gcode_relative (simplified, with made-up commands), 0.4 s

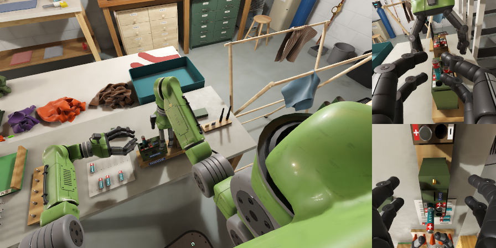R 518 -183 994, 4 20 -98, -99 17 0, 100, tips 18 -58 147, 18 58 146, -18 58 146, -18 -58 146. L 545 -71 1031, -12 -97 -19, -97 16 -20, 18, tips 18 17 147, 18 -17 146, -18 -17 146, -18 18 146. Base. Camera 97 -41 1623, 52 -34 -78, -54 -84 0

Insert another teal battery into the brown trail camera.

T1 G91 G1 X0.3 Y-0.1 Z-0.2 A0.0 B0.0 C0.0 S100.1
T2 G91 G1 X10.5 Y15.6 Z6.7 A16.0 B-12.3 C-19.7 S18.4
